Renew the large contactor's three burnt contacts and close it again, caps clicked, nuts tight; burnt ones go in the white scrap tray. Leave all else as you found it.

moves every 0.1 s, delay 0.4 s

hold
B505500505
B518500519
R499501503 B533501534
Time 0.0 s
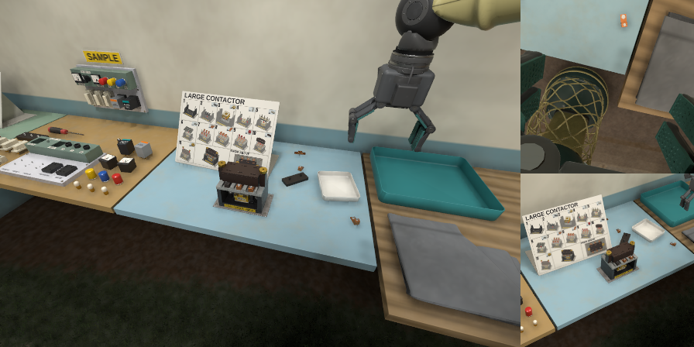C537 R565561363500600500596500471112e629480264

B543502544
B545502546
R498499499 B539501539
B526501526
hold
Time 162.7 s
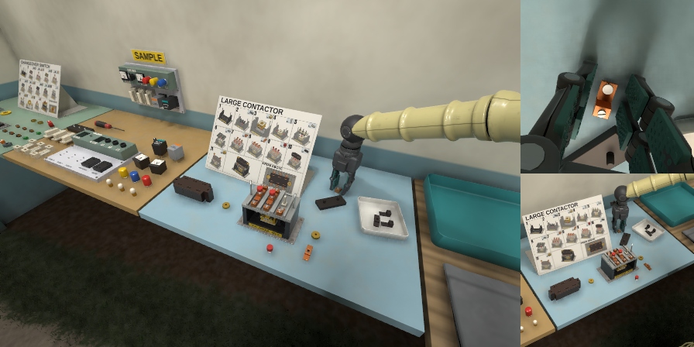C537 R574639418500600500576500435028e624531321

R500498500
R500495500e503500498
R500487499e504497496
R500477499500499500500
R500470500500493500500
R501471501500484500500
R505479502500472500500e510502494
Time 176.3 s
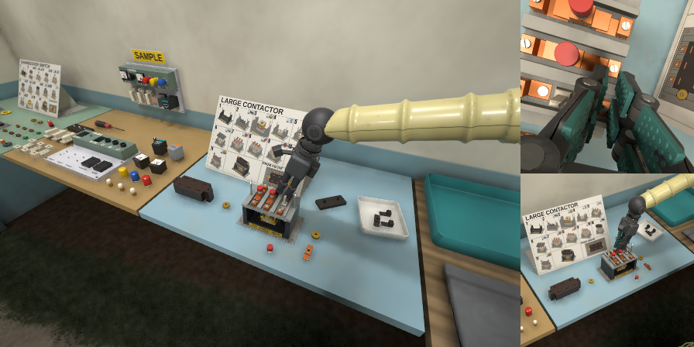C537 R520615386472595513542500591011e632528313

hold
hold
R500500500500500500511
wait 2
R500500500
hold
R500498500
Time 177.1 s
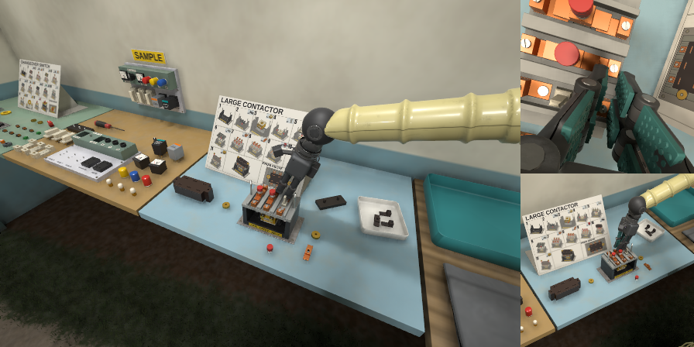C537 R520615386472595513542500591017e632528313

R500494500
R500484500
R499474500
R499467498e501489493
R500465496
R505473489498500498500
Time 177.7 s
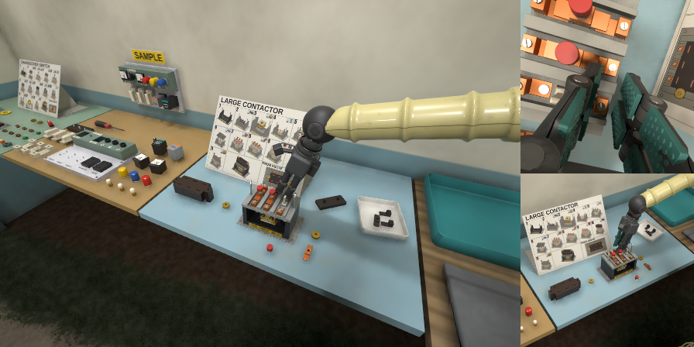C537 R520613386472595513542500591022e632528313

R508484478497500495500
R513495464496499491500e504483484
R518503453495499489500e505483482
R521513448494500488500e505484483
R520523449494500488500e503488488
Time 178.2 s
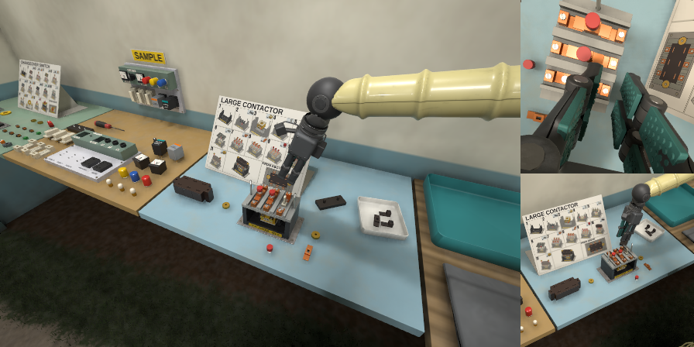C537 R522597382474596512542500591022e633521308

R516535458494500490500e500496497
R512544470495500492500e497504506
R507547483497500495500e496512513
R503546493e496516516
R500540497e496516516
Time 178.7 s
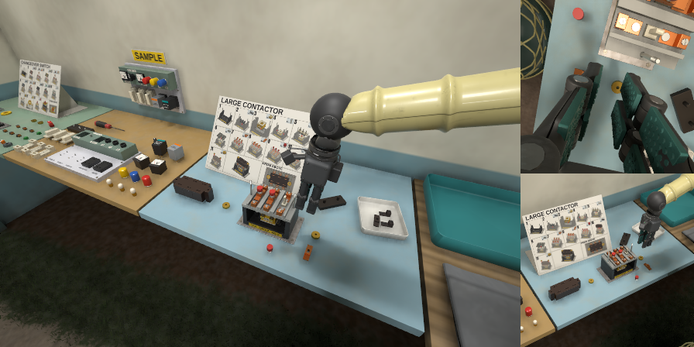C537 R532604357494600504541499591022e636512299

R499531499e496513513
R500520499e497509508
R500509500e499504503
R500503500e500502501
Re500501501
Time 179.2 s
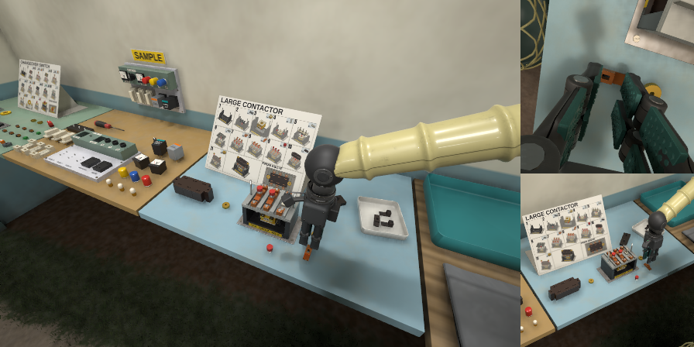C537 R534628350500600500542500591022e634518305

hold
hold
R500501499500500499513
R499503498500501499500
R499507498
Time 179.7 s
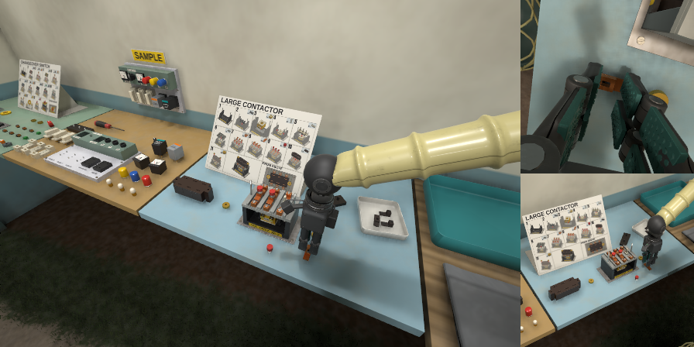C537 R534632350500600500542500591022e633521307

R500510499
R500512500
R500511500
R500507500e500506503
R500503500
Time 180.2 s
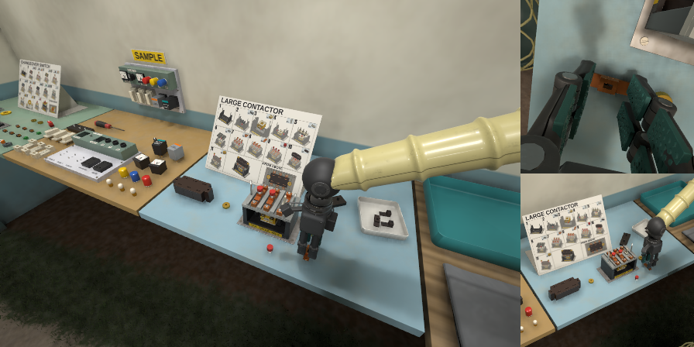C537 R534634350500600500542500591035e632521308

R500501500
hold
R499500500
hold
R500500500500500500478
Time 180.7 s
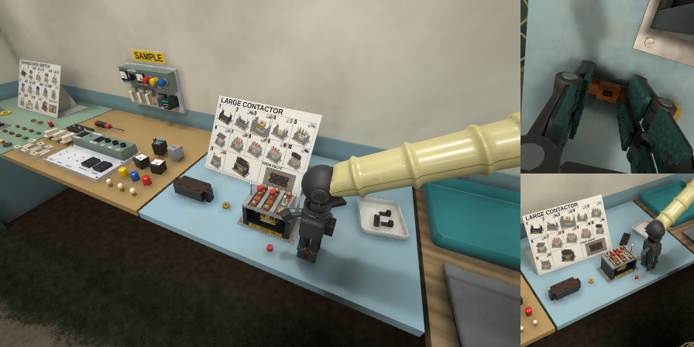C537 R534638350500600500542500591035e632523310

hold
hold
hold
hold
R500498500
R500493500500500500492
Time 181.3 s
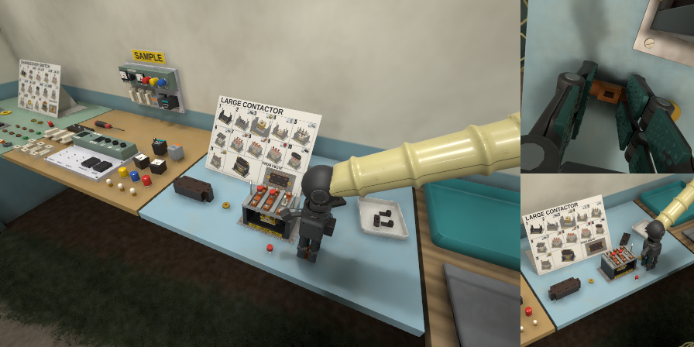C537 R534638350500600500542500591023e632523310

R499482500
R499471500e503488489
R499461500e505485485
R500455500e504482482
R498452503e502481483
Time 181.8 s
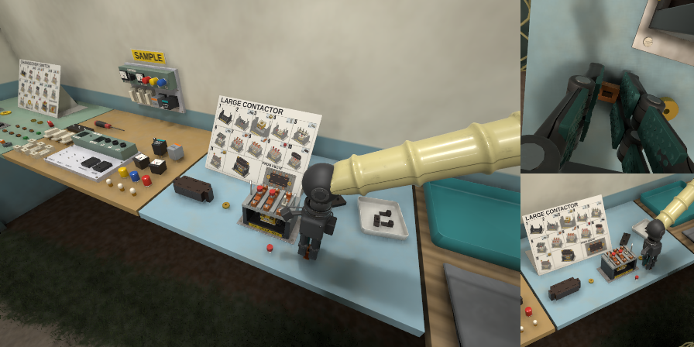C537 R534636349500600500543500591019e632522309

R495450507e498481486
R489451517e490483496
R482454528e482485505
R476464538e473490516
R473477543e469496523
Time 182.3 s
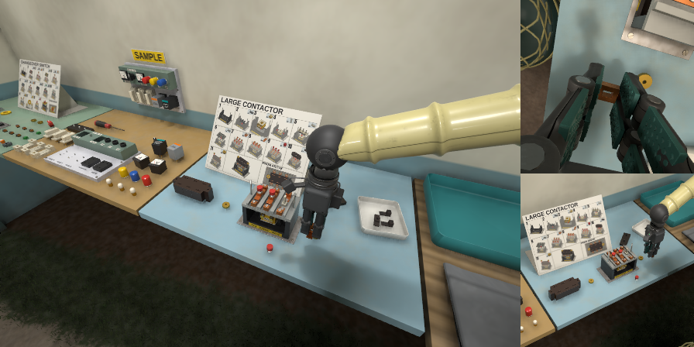C537 R534612351500600500542500591019e634513301

R476498539e471504526
R481516531e477510525
R489526519e487513519
R495526508
R498519502
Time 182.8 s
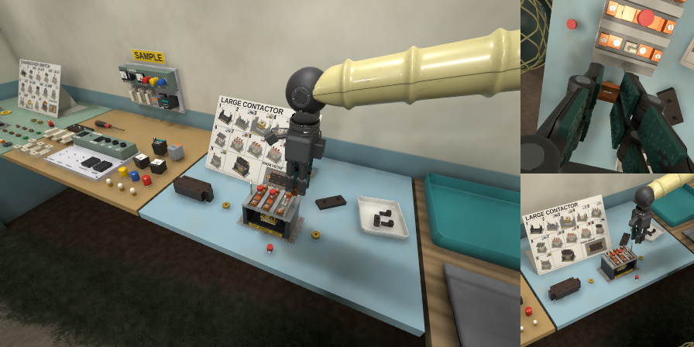C537 R523593368501600499542500591019e623507305

R499510500
R500504500
hold
hold
hold
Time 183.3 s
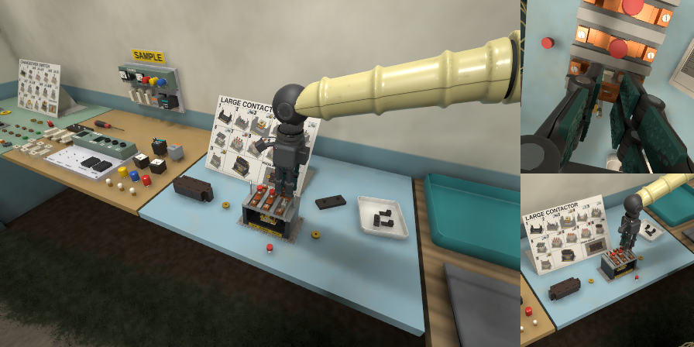C537 R518604375500600500542500591019e616512314

R500500500500499500500
R500500499
R500502499500499501500
R499504500
R499505500
R500505500
R500505500
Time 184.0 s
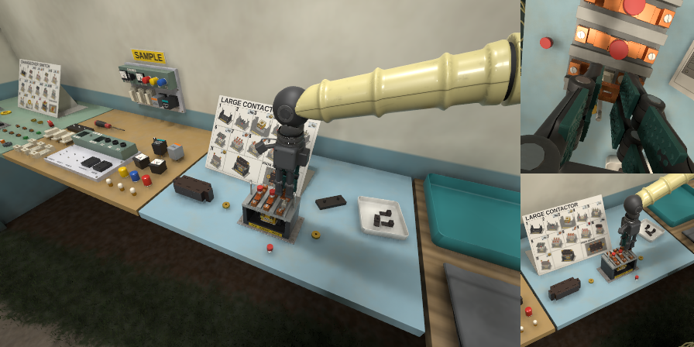C537 R518605375500600500542500591019e616512315

R500506500
R500506499
R500505499
R500505500e501504503
R499505500e501505503
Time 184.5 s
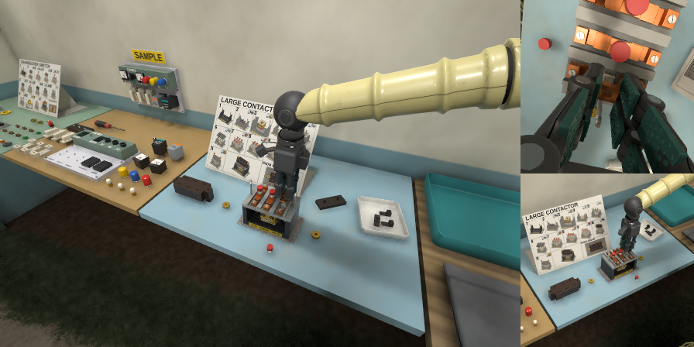C537 R518608375499600500541500591019e616513315

R500505500
R500505500
R500505500
R499506500
R499504500
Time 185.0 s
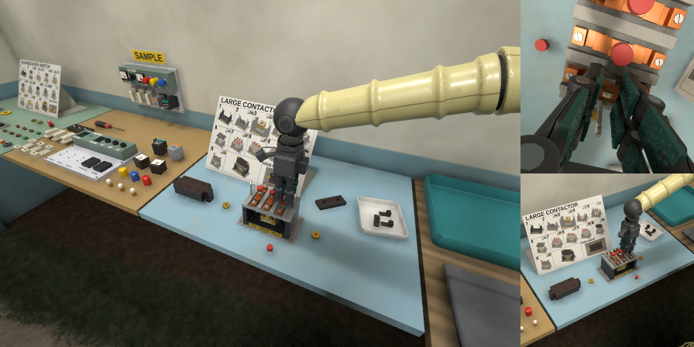C537 R518611375499600500541500591019e616515317

hold
hold
R500500499500500500514
hold
hold
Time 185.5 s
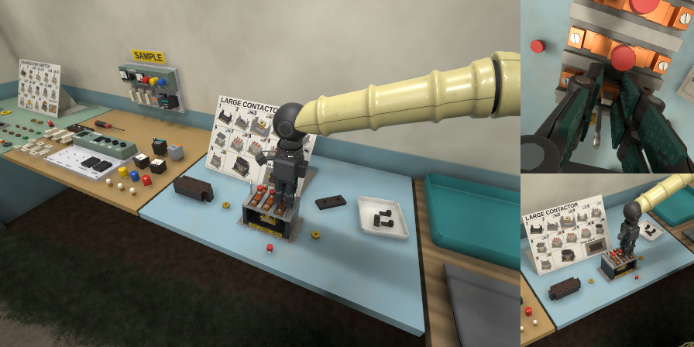C537 R518614375499600500541500591019e616516317

hold
R500499500
R500496500
R499489500
R499478500e501492494
R499469500e502489492
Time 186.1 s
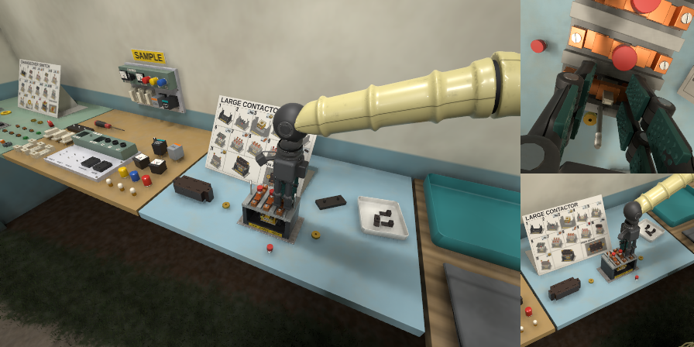C537 R518614375499600500541500591033e616516317

R500464499e501486490
R497469493e500486490
R492481485e498489492
R487501474e496493496
R482521464500500499500e494496501
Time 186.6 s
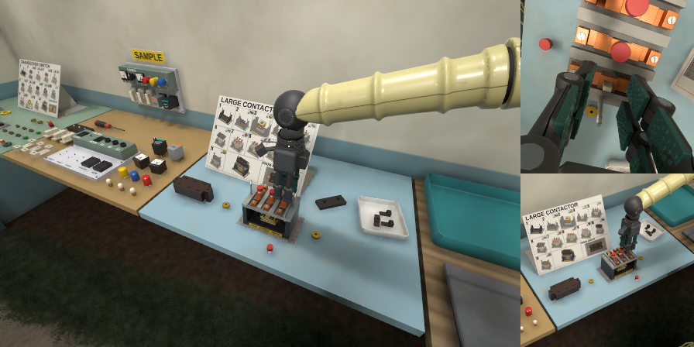C537 R518605375499600500541500591033e617512315

R481535461e491500507
R483544464e489505511
R487546473e489510514
R493544484e491513515
R497537493e493514513
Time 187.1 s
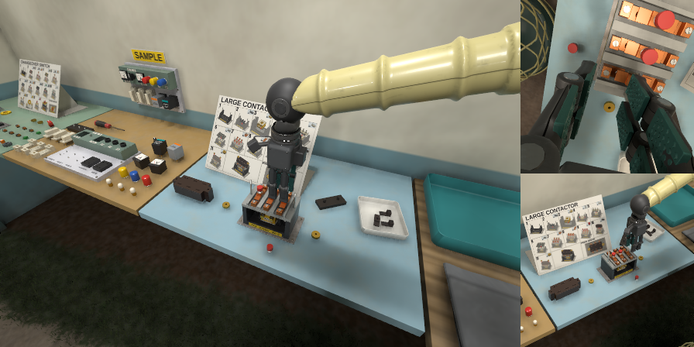C537 R513600364500600500541500591033e615507311

R499529497e495513511
R500518500500501500500e498509507
R500510500e499505504
R500504500e500502501
hold
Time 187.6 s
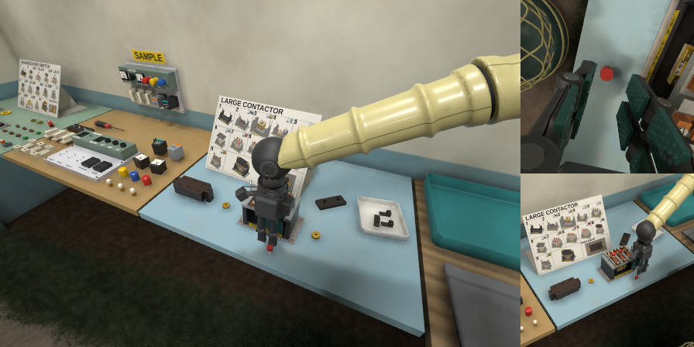C537 R507624351500600500541500591033e609512319

hold
hold
R499501500
R499503500500499501500
R500508500
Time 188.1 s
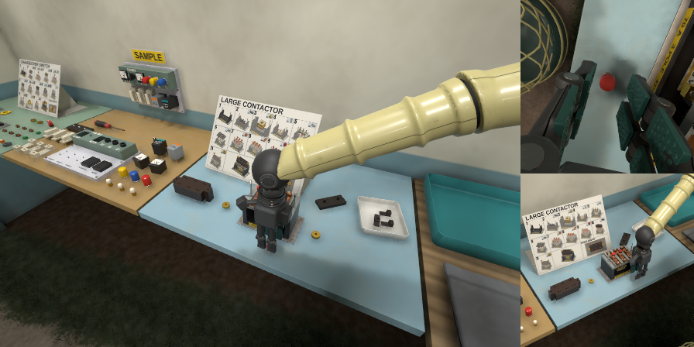C537 R507629351500600500542500591033e608514321

R500512500
R500514500
R500514500
R500509500
R500504500
hold
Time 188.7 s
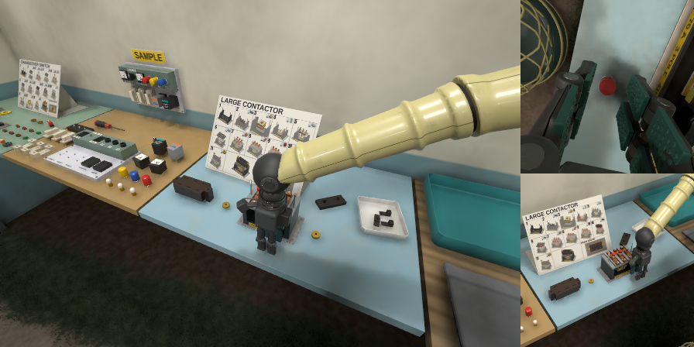C537 R507632351499600500541500591033e608516322

hold
R499500500
hold
R500500500
hold
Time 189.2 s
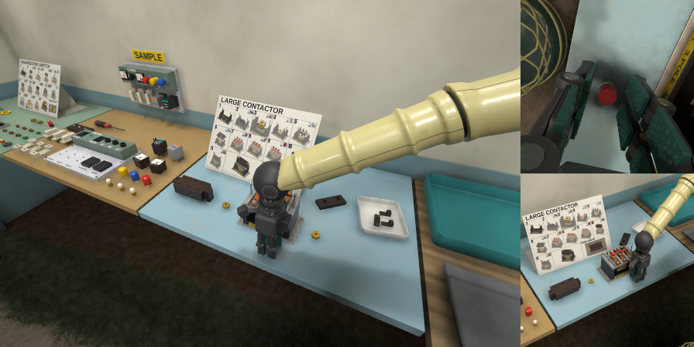C537 R507637351500600500541500591033e607518323

R500500500500500500476
hold
hold
hold
hold
hold
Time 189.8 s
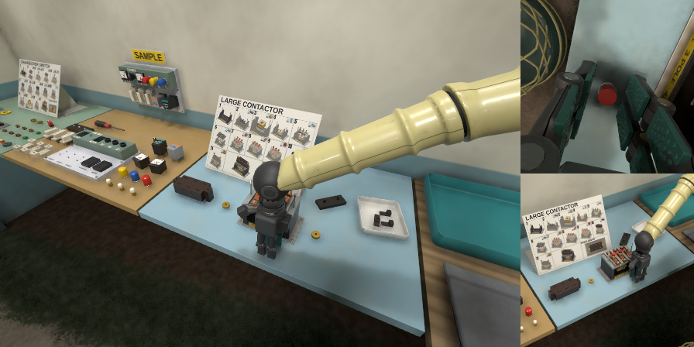C537 R507637351499600500541500591033e607518323

R500498500500500500495
R500496500e502499499
R500488500e503497497
R500477500e505491492
R500465500e506485487
R500456501e507482484
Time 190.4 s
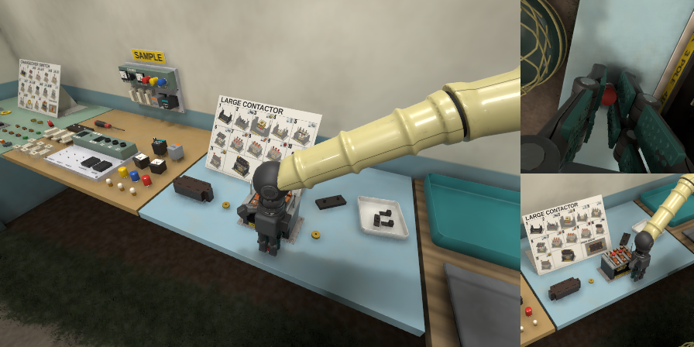C537 R507637351499600500541500591013e607517323

R503452509e509483483
R509451520e511487484
R514452531e511492487
R519455540500501499500e509496491
R519467540e505500497
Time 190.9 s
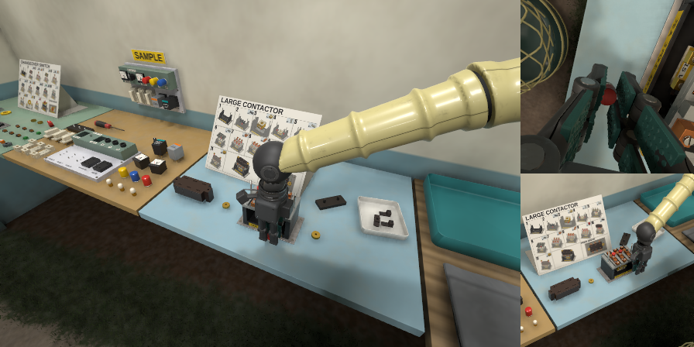C537 R507622352499600501541500591013e610511318

R515486534e502504502
R510505523
R505518512
R502520504
R501514501500500500500
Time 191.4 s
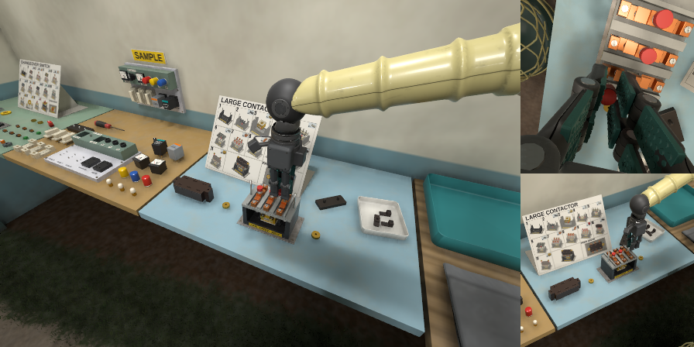C537 R515598369500600500542500591013e616508312

R500506500
hold
hold
hold
R500500500
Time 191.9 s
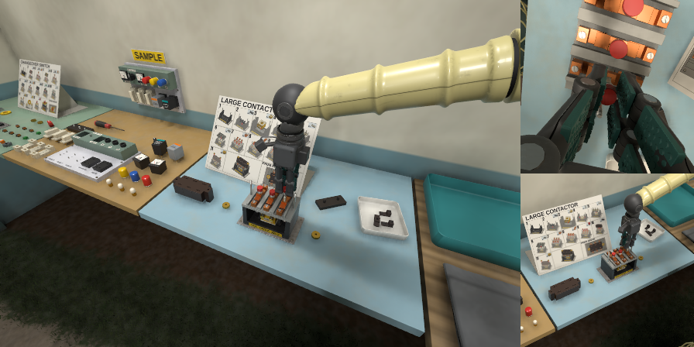C537 R518604375500600500542500591013e616511314

R500501499
R500502499
R500504500
R500505500e501505503
R499505500
R500505500
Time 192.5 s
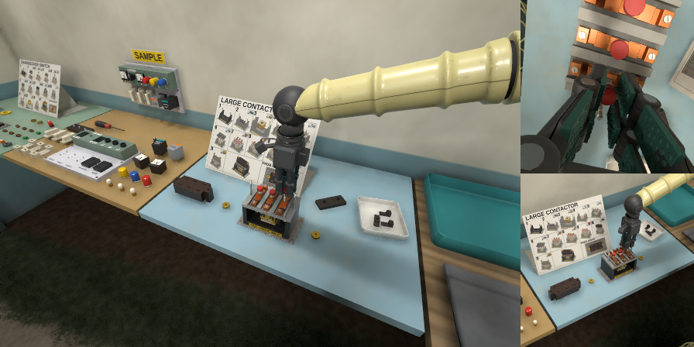C537 R518605375500600500542500591013e616511314

R500506500
R500506500
R500505500
R500505500
R499505499
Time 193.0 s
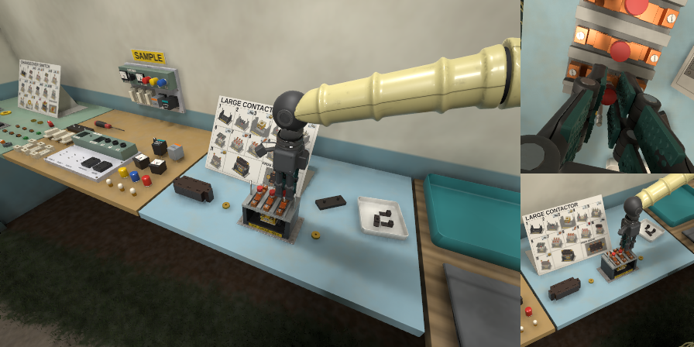C537 R518607375500600500542500591013e616513315

R500505499
R500507500
R500508500
R500500500
hold
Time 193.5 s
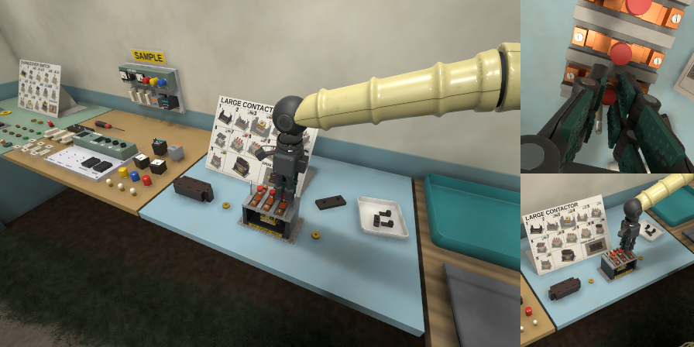C537 R518610375500600500542500591013e615514316

hold
hold
hold
hold
R500500500500500500540
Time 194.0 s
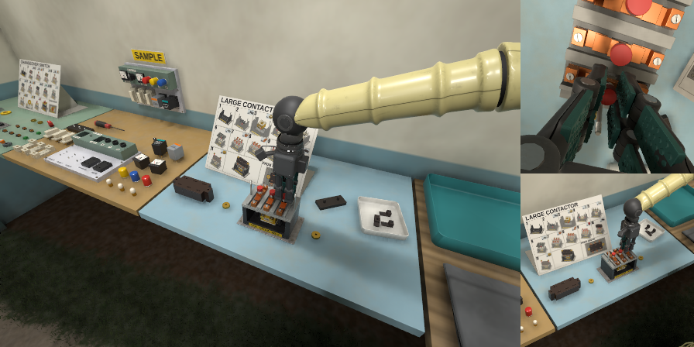C537 R518610375500600500542500591013e615513316

R500500500500500500540
R500500500500500499540
R499499500500500499540
R499499499500500500530
hold
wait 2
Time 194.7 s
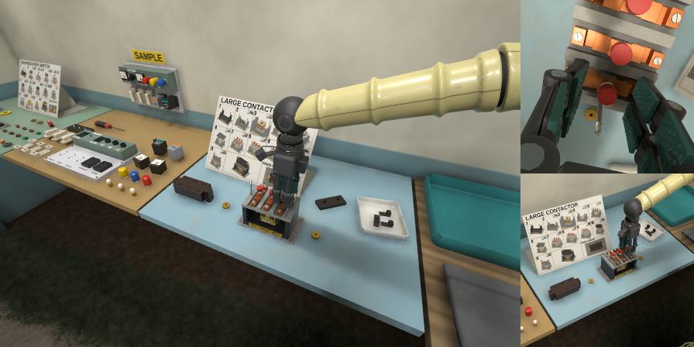C537 R518610375500600500542500591056e615513316

R500499500
R500496500
R500489500
R499480500
R496476501e498493496
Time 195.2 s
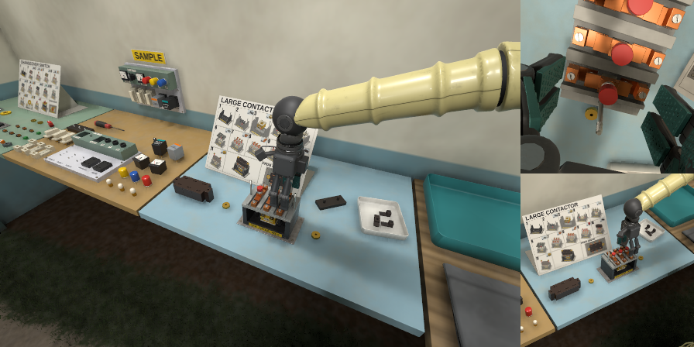C537 R518610375500600500542500591086e615513316

R490480505
R481488509
R468494515e471499516
R458499519e462504523
R452501522e455506525
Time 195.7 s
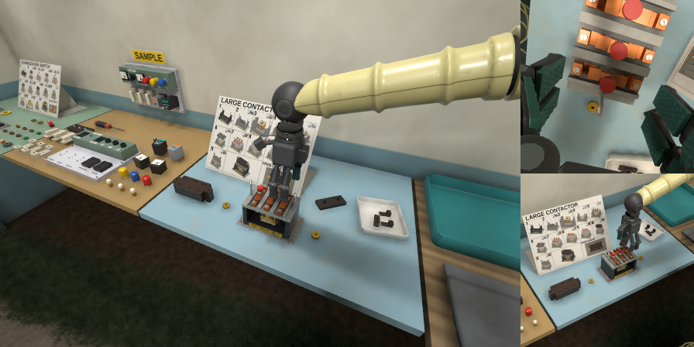C537 R517601376500600500542500591086e615510314

R449500523e452506524
R448500523e450508523
R448503523e450511521
R449508524e449514519
R449515524e448518519
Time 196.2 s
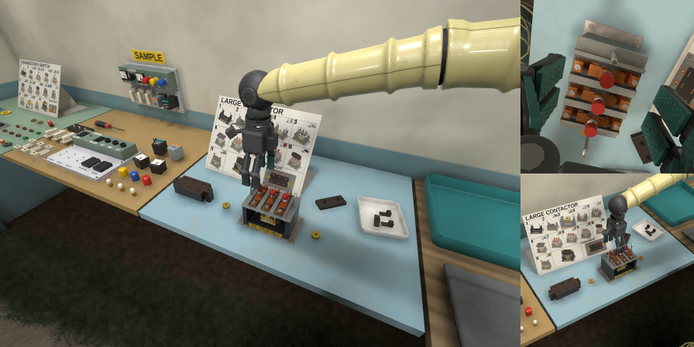C537 R497599385500600499542500591086e598511323

R448524524501500500500e447525519
R448532524e446530518
R449537523e446534516
R453536521e448533512
R460530518e456531508
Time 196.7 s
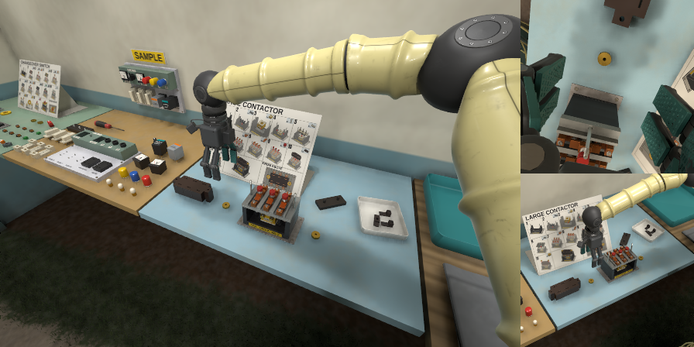C537 R468604398501600499542501591086e570518335

R470520514
R484510508
R494504503
hold
R500500500
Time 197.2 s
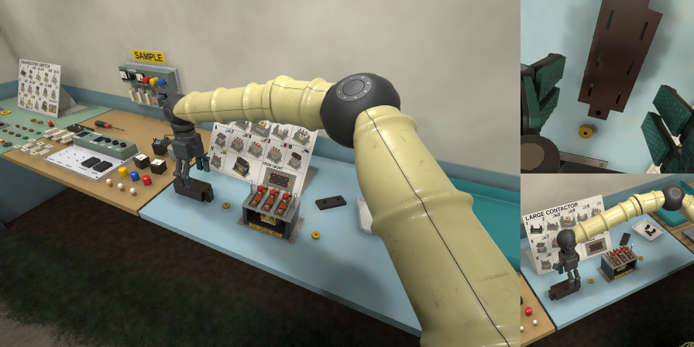C537 R443621409501600498542501591086e541536342

hold
hold
R499501501
R499503503
R499507502
R500511500
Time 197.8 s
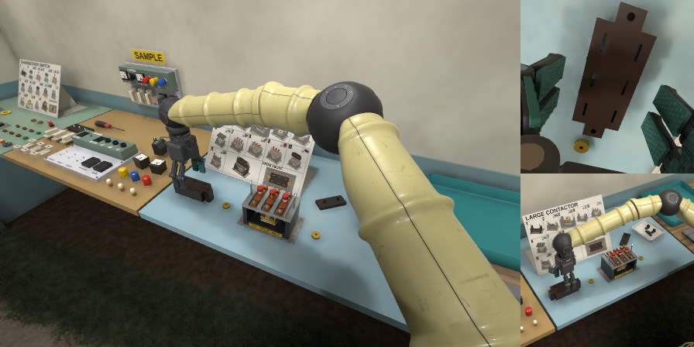C537 R440623411500600500542500591086e535539343

R500515499
R500517500
R500516500
R500513500e502508502
R500507500e502507502
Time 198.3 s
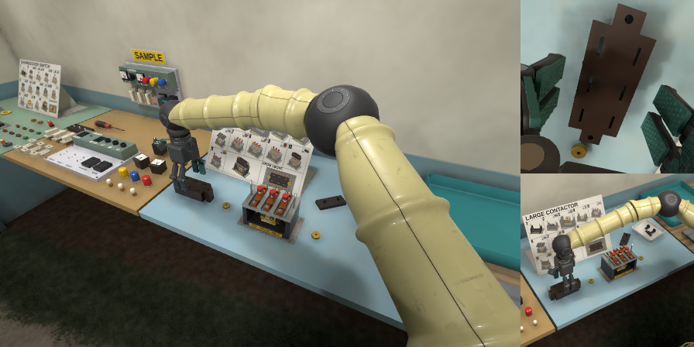C537 R440626412500600500542500591086e534541343

R501504500
hold
hold
hold
R500500500500499500468
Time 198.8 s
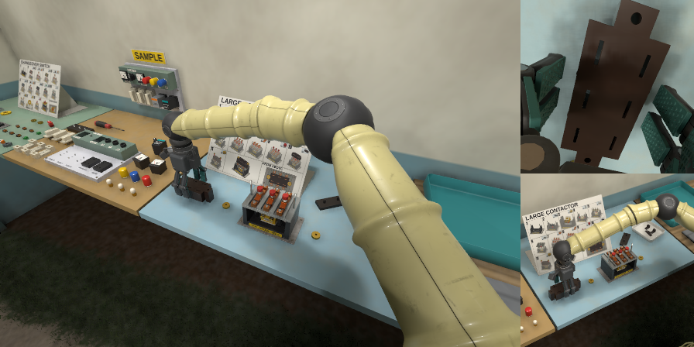C537 R439634412500600500542500591086e534545344

hold
hold
hold
hold
hold
R500498499501501500492
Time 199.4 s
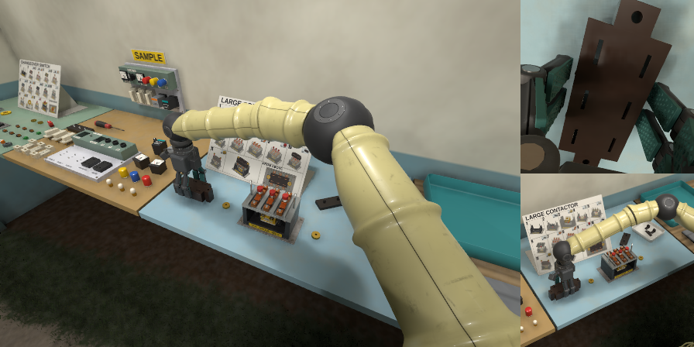C537 R440634412500600500541500591064e534546344

R500496499
R502489499500500500500
R505480498
R514469493
R525459488e532469494
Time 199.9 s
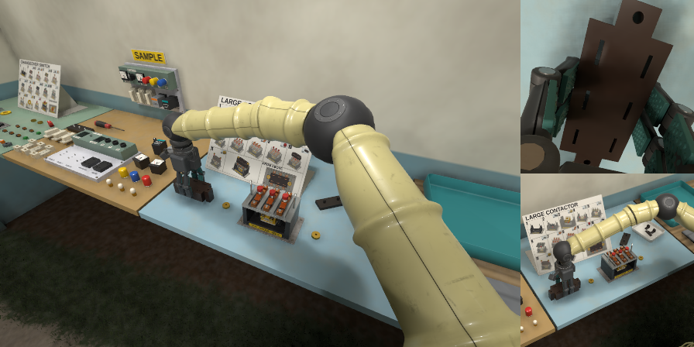C537 R440634411500600501542499591060e534545344

R537453483e544465492
R545453480e551463488
R548453478e553463484
R550452477e554463480
R550452476e552466477
